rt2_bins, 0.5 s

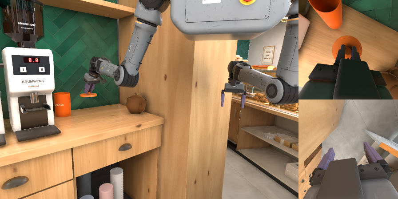R 424 -112 132, 0 0 -100, 0 -100 0, 94. L 340 770 172, 17 47 -87, 94 -33 0, 22. Base. Camera -698 37 346, 94 29 -18, 29 -96 2

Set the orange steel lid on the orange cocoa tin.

0 128 128 128 128 128 128 0 109 210 158 128 128 128 255 128 128 128
